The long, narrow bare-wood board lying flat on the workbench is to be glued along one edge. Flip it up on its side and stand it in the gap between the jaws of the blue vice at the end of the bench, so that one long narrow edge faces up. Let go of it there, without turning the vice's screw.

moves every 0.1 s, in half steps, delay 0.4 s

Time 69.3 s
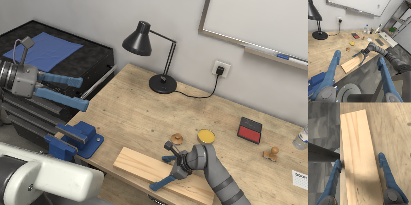C544 R524715368451585519537500593124e598679286 L461611372587545521534476409124e367646398

R500500500500500500460
R500500500500500500490
R500500500500500500490
R500500500500500500490
hold
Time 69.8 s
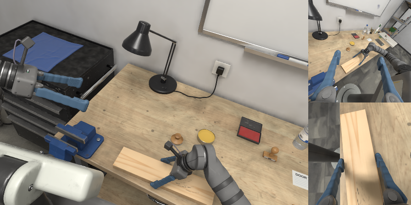C544 R524715368451585519537500593102e598679286 L461611372587545521534476409124e367646398

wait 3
R500494500
R500488500
R500474500498500501500 L504502507500498500500
R500460500493500502500 L512504518498494501496
R497444503489500503500 L523510537497488503500
R494428509482502506500 L533514554495482505491
R487414517477506510500 L545520572494476507500
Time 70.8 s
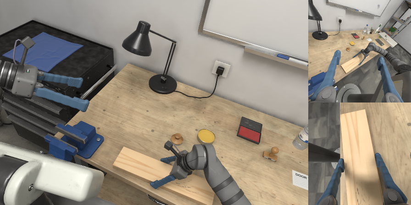C544 R524714368450585519537501593102e598679286 L461611373587545521535476409124e367646398

R482406528470508513500e482484590 L555524587492468508485
R471406538465512515500e473486602 L560530593489464510500
R462408548462514519500 L560532593489458511493
R455414559461518521500 L554534585489456511500
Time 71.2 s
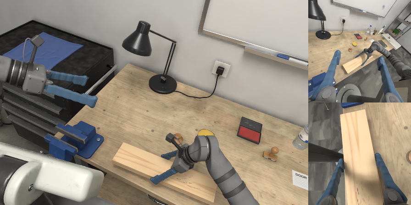C544 R524703369448585512538511592102e598676294 L466613380583548527543474413115e368644399

R451420566461520521500 L548534575489454511494
R449428569463522521500 L541536563489454511500
R449436569463522523500 L533536554489456511494
R448442571465522524500 L527536545488456513500e545430502
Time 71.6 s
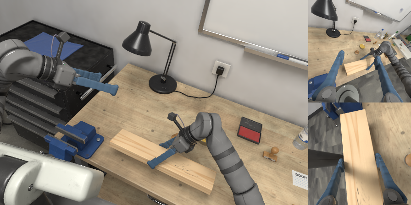C544 R518688377440580499543534584102e593673312 L476619395572555541562473427102e375637401

R448448571464522526500 L523534537488454513493e542420497
R448454571466522526500 L518534532488454513500e544414491
R449462569466522528500 L518534527489454511494e546418490
R449470569468522529500 L514534524489456511500e549422486
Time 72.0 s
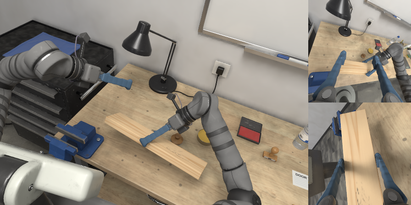C544 R510677389429570490547557568102e584672327 L483625405556564553580473447090e383628402

R448476571467522531500 L511534520488456513494e552426483
R448482571469524531500 L510534517486456513500e557430482
R448486571470524534500 L509534515486456513493e560434479
R450492572470524534500 L507534512489456511500e560440477
